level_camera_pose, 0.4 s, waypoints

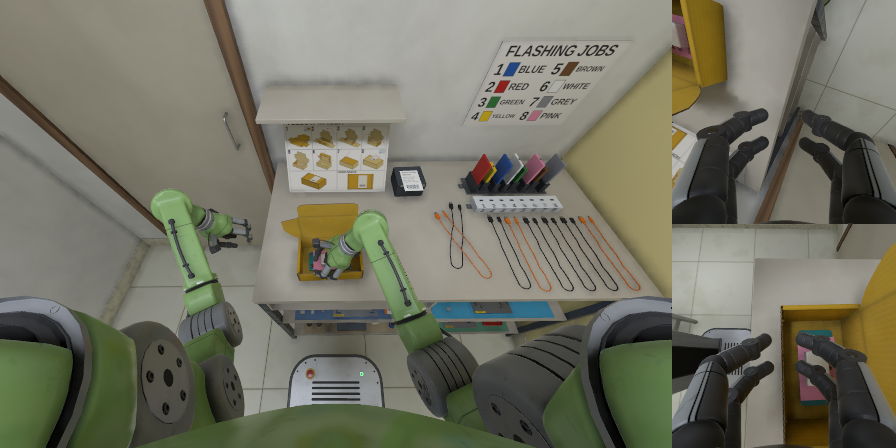R -47 682 301, -50 86 0, -4 -2 100, 26, tips 18 -21 146, 18 21 146, -18 21 146, -18 -20 146. L -319 680 401, 28 94 20, -92 33 -22, 36, tips 18 26 146, 18 -26 147, -18 -26 147, -18 27 147. Base. Head 0 56. Camera 800, 0 83 56, 100 0 0
R488671325450586500496498600026t500500500i500500500m500500500r500500500 L420670350528594520408533478036t500500500i500500500m500500500r500500500 B500500500 E500500

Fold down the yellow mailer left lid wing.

R486670324450587500496498600025t500501500 L418670350529593521408533478036
